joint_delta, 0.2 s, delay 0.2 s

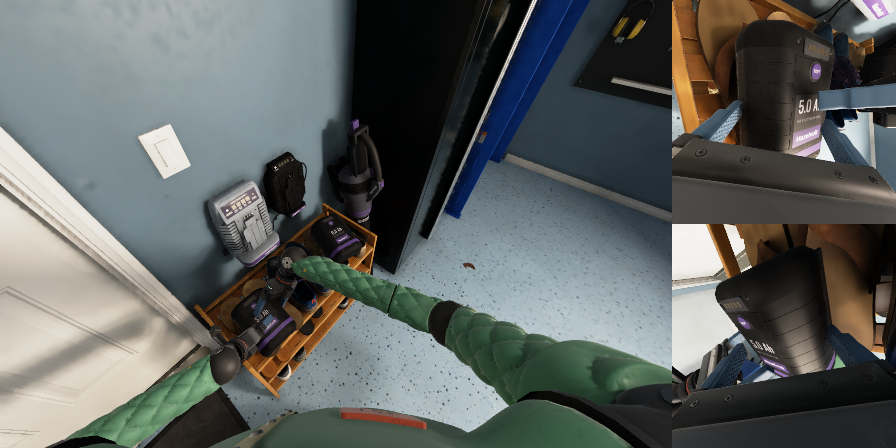R joints 30 12 -65 82 -110 75 9, 544 195 186, -41 48 -77, 53 -57 -63, 110. L joints -9 50 -46 117 -17 -42 -72, 476 238 179, 69 -18 -70, 32 -80 52, 110. Torso joints 789. Camera 138 -1 1085, 65 -6 -76, -8 -100 0

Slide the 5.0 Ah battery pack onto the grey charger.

R493505510533530508509500 L500507504524493523507500
